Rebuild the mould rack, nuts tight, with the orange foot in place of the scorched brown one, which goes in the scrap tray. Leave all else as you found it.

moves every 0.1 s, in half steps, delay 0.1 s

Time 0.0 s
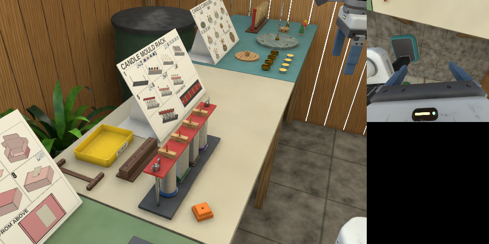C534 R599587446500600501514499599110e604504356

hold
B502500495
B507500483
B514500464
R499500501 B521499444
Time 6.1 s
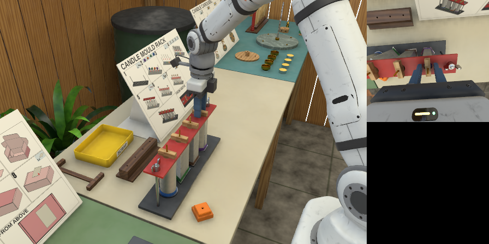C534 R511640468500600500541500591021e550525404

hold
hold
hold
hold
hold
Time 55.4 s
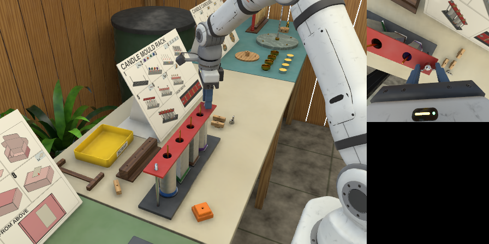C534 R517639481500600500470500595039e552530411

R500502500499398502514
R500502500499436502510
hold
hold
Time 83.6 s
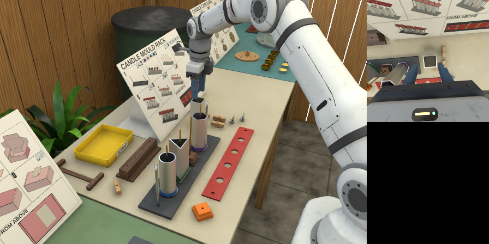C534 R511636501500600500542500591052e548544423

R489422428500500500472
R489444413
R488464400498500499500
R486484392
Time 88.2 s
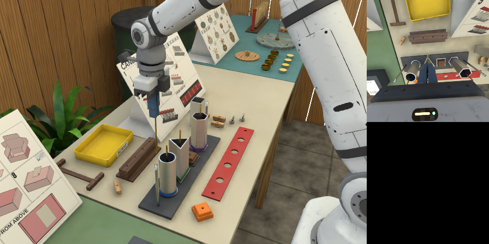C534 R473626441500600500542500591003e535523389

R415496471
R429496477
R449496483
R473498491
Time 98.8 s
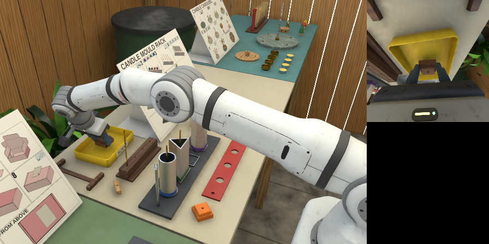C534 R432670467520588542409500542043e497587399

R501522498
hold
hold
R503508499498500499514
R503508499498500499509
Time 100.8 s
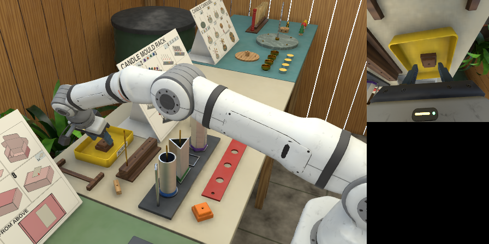C534 R433660466520588542409500542060e498579398

R524394478500508500500
R537400468497510501500
R551410456497514501500
R560418449497516501500
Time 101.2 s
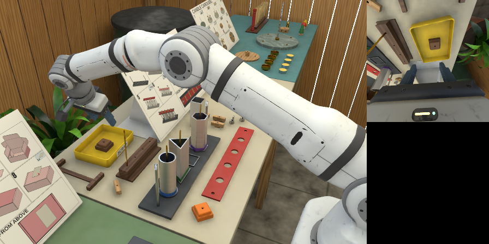C534 R440639459522589540413499549060e504557393

R568430442498520499500
R574440436498522499500
R579454431498522499500
R582462428497524501500
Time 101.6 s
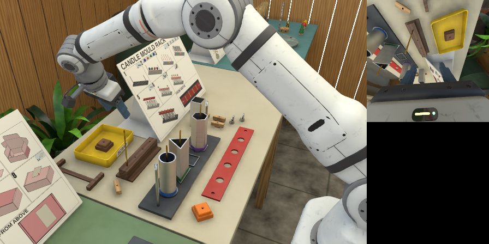C534 R456626446527589536421499561060e516536385

R583470426498524499500
R585474427498524499500
R585482425498526499500
R588488424499526497500
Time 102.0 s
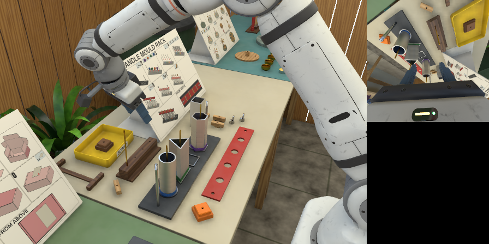C534 R474620430532590530433499574060e528522376

R586500423499526497500
R585510425499524497500
R582526428499524497500
R579542431502524496500
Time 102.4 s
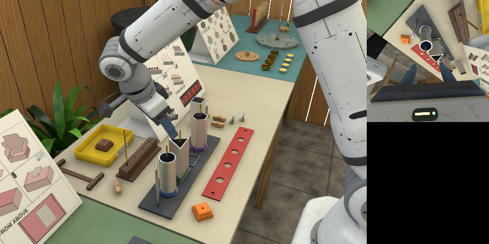C534 R493622413538590523448500585060e538514369

R569562438502520496500
R561578447499516497500
R547592459499514497500
R535600469501512498500
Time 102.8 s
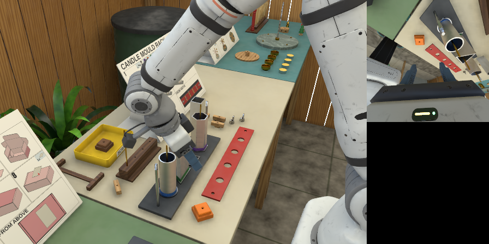C534 R506638402542589519459500591060e536515368

R524604478
R517604485500504500500
R509592493
R503572497
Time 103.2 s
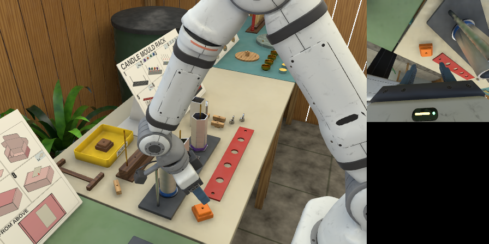C534 R510660398544588518463500593060e523525373

R501538498
hold
hold
hold
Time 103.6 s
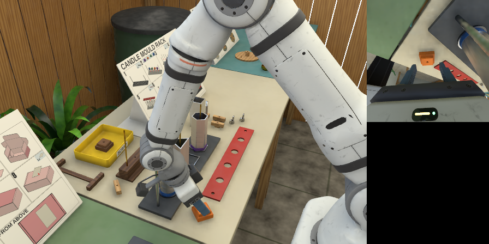C534 R510665398543588518463500593060e519528374

R500516500
R501532498500502500500
R500536500
R500530500
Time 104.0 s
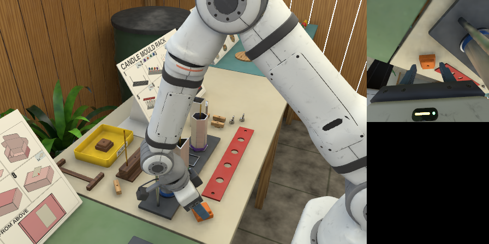C534 R510671398544588517464500593060e516532376

R500518500
R500508500
R500502500
hold
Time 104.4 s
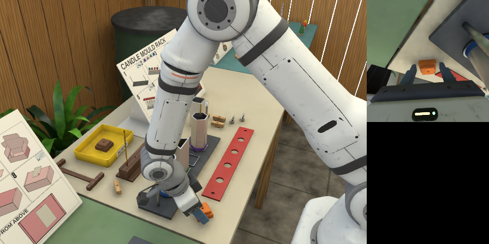C534 R510673398544588517464500593060e514534376

R500500500500500500460
R500500500500500500460
R500500500500500500460
R500500500500500500460
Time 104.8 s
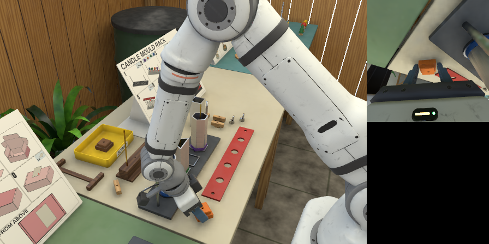C534 R510673398544588517464500593044e514534376

R500500500500500500490
R500500500500500500490
R500500500500500500490
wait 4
R501484498
R501468498
R500464500
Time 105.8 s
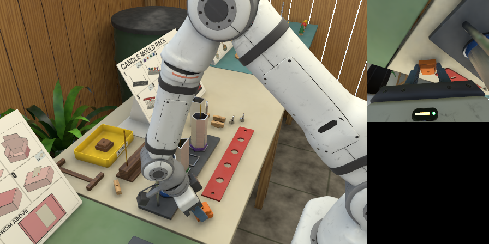C534 R510671398544588517464500593043e516531375

R500470500
R500482500
hold
hold
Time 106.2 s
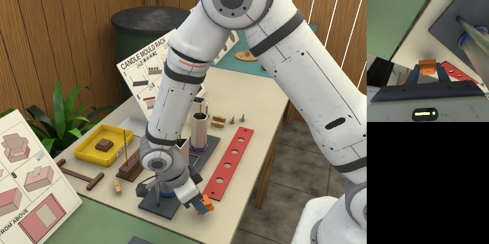C534 R510666398544588517464500593043e519529374

hold
R499466502
R498432504500502500500
R496408509500504500500
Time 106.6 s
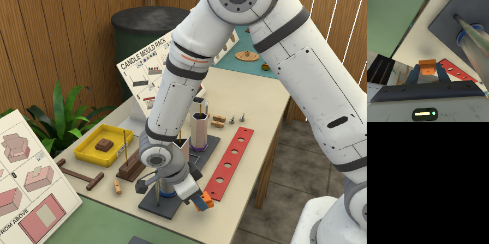C534 R510659398544588517464500593043e524524373

R492400518500508500500
R488398530499512502500
R485402541499516502500
R480414554499520502500
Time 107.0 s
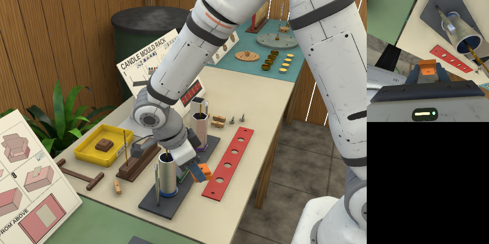C534 R507637404543589513472500596043e538515370

R472426568499526502500
R466442581499530502500
R465458589500534500500
R463476595500536500500
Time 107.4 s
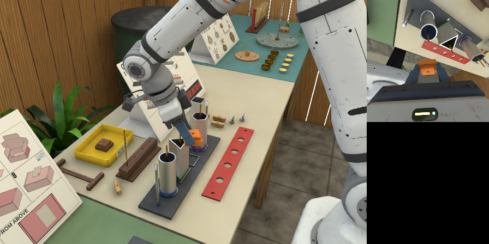C534 R501623421544590503494500600043e538517378

R460490596500536500500
R462504597501536498500
R463518595501536498500
R465538589501534498500
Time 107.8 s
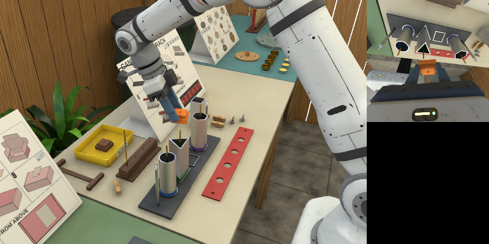C534 R492623442544589490521501598043e530529394

R466556581501530498500
R473576565502524496500
R481592546501518498500
R488604528501510498500
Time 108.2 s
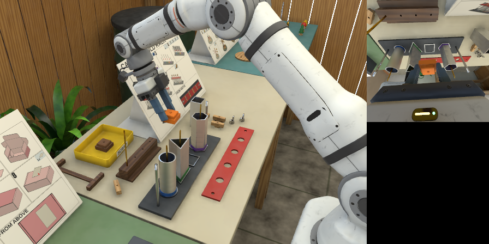C534 R486639456543588481540500592043e522548408

R496606514501504498500
R511592500500502500500
R529572488
R554548475
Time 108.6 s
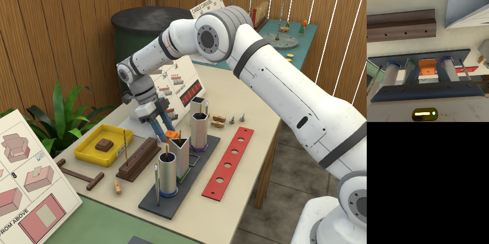C534 R489659457543588480542500591043e519558413

R570532466
R562522472
R543520481
R519512491
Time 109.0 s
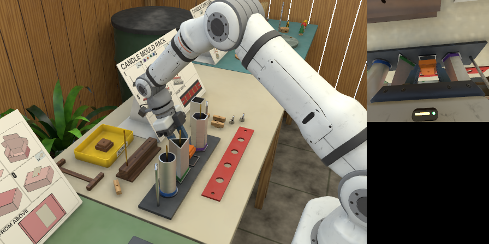C534 R501665452543588480542500591043e524551413

R506502496
hold
R500500500
hold
R499506502
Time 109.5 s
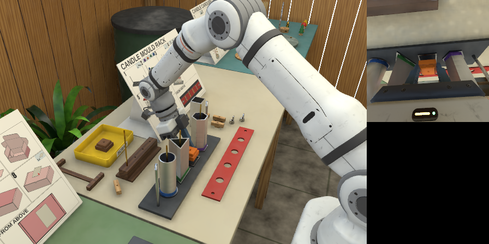C534 R502665451543588480542500591043e524551412

R499512502
R499516502
R500516500
R501516498
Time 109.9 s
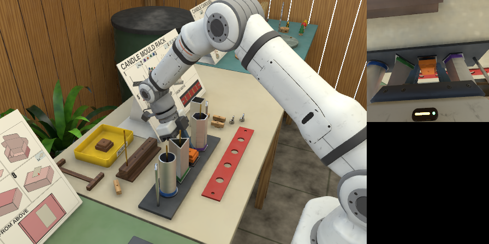C534 R502668451543588480542500591043e523553413

R500514500
R500508500
hold
hold
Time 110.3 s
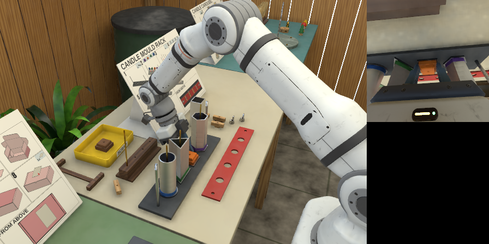C534 R502670451543588480542500591043e523554414

R500502500500500500514
R500502500500500500509
hold
hold
hold
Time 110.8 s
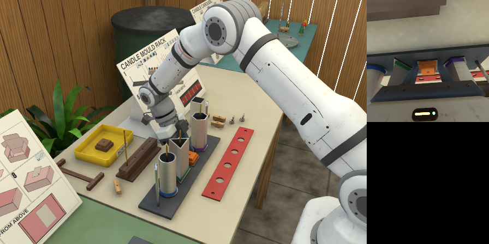C534 R502670451543588480542500591052e523555414

hold
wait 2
R500476500
R497454501
R482454508
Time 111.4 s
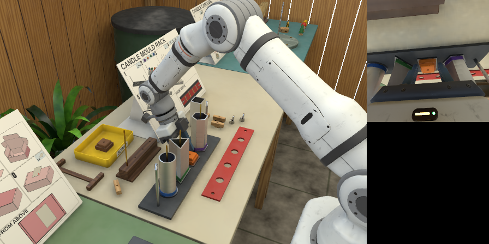C534 R502665451543588480542500591052e524551413

R460470518
R439478527
R431474530
R447454523
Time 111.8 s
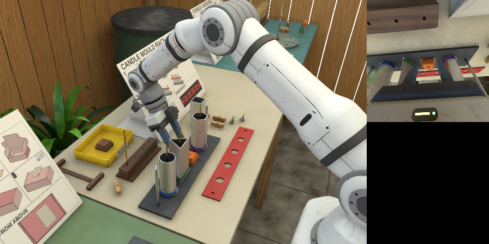C534 R490659457543588480542500591052e520557413

R466436514501500503500
R470422494503500508500
R462418476507500514472
R450426458510500522500
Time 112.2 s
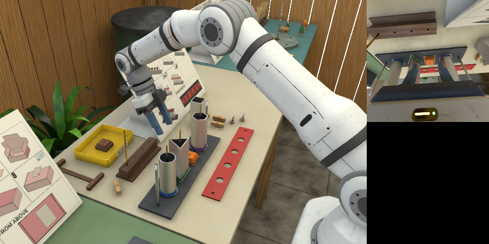C534 R482643456538591483542500591052e521550408

R437436448512500529500
R429444442513500531500
R425450441515500532500
R428460444515500532500
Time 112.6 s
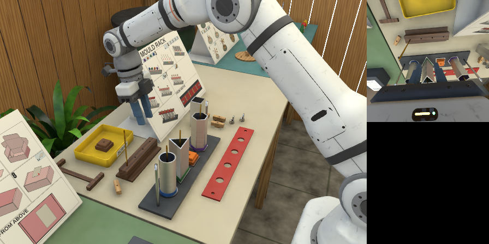C534 R467631444517598493542500591024e524535396

R435472449512500529500
R454496464509500521500
R474516480504500512500
R490518494
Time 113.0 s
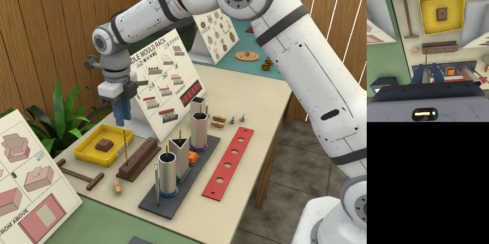C534 R457629436501600500542500591024e525530389

hold
R501500498
R501498498502500501500
R500500500
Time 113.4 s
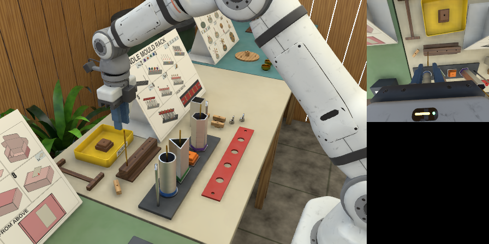C534 R456630436500600500542500591024e525530389

hold
R500504500
R500520500
R500540500
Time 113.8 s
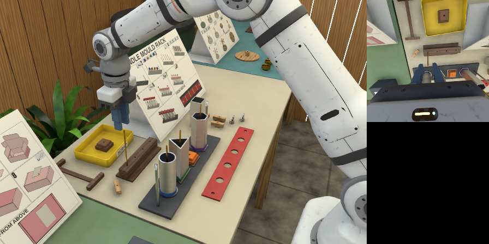C534 R456632436500600500542500591024e525531389

R500546500
R499540502
R502524501
R500510500
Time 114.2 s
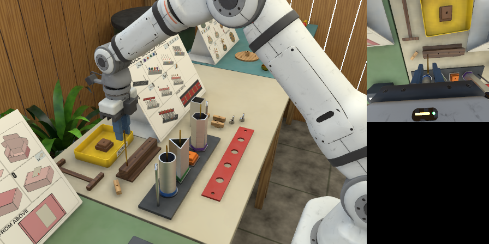C534 R456640436500600500542500591024e522534391

R500502500
R500500500500500500476
R500500500
hold
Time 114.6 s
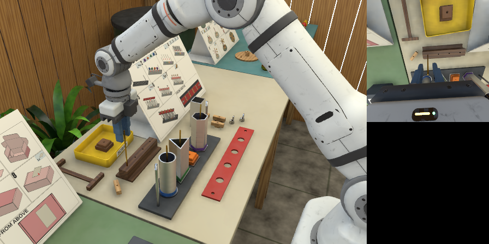C534 R456640436500600500542500591021e522534391

hold
hold
hold
hold
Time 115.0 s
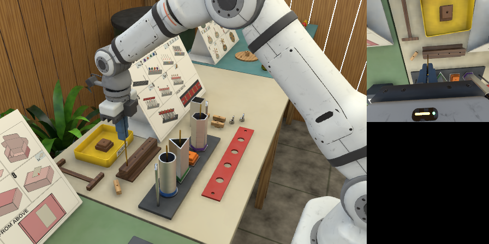C534 R456640436500600500542500591003e522534391

hold
R500478500
R500458500
R501452498
R501460498
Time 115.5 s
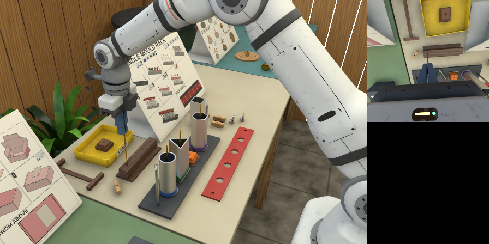C534 R456633436500600500542500591003e524531389

R500476500
hold
hold
R499500502
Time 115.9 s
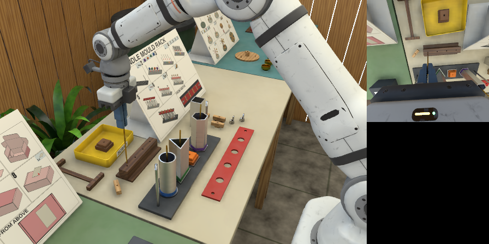C534 R456630436500600500542500591003e525530389

R504498502
R517488505
R536478513
R564480522
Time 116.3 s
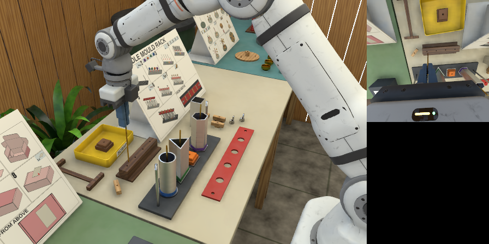C534 R460628437500600500542500591003e528528388

R588488528
R597492532
R599494533
R599494533
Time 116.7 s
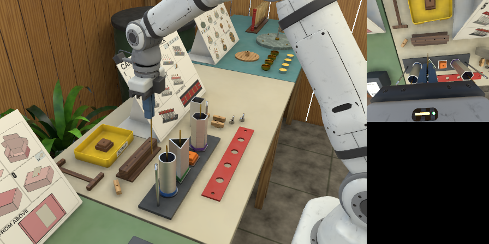C534 R480626444500600500542500591003e539521389

R597494532
R590498529
R578504526
R551516517498500499500
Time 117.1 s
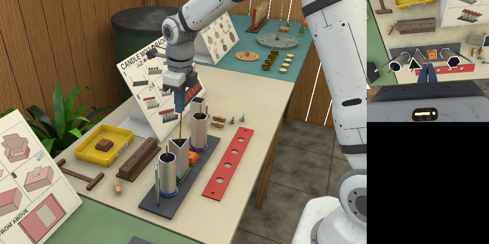C534 R500626450500600500542500591003e549517389

R525524508
R507520503
hold
hold
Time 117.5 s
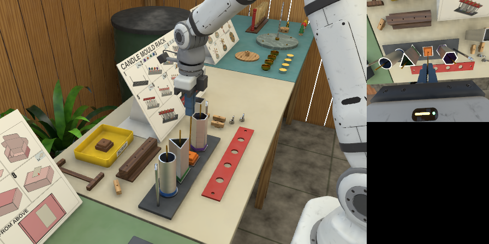C534 R503630451500600500542500591003e550517391

hold
R500506500
R500512500
R500516500
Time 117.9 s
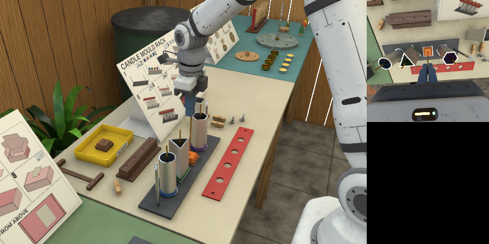C534 R503631451500600500542500591003e549518392

R500518500
R501520498
R500524500
R500524500
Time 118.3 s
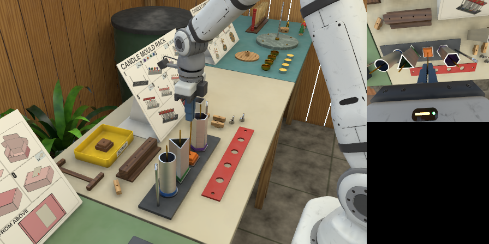C534 R503635451500600500542500591003e548519394

R500522500
R500514500
hold
hold
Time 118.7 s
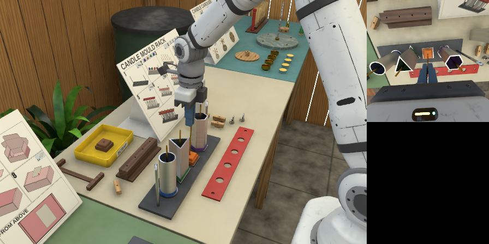C534 R503638451500600500542500591003e547520395

R500500500500500500517
hold
hold
hold
hold
